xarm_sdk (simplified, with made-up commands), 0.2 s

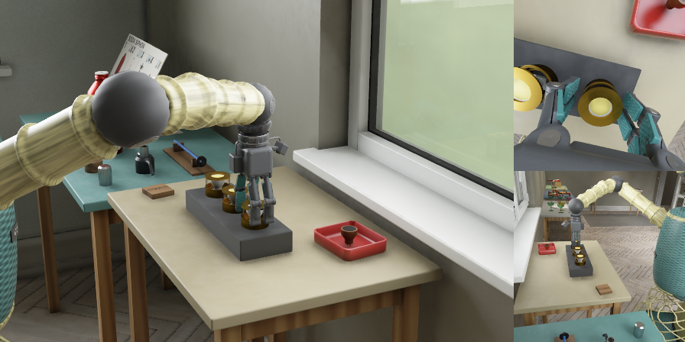R 699 1 83, 0 0 -100, 28 -96 0, 74. Camera 579 -1669 746, 7 94 -32, 100 -8 -1
arm.set_servo_cartesian([699.2, 1.0, 83.0, 179.7, -0.2, 16.4])
arm.set_gripper_position(563)

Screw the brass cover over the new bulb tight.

arm.set_servo_cartesian([699.2, 0.9, 82.7, 179.8, 0.1, 43.1])
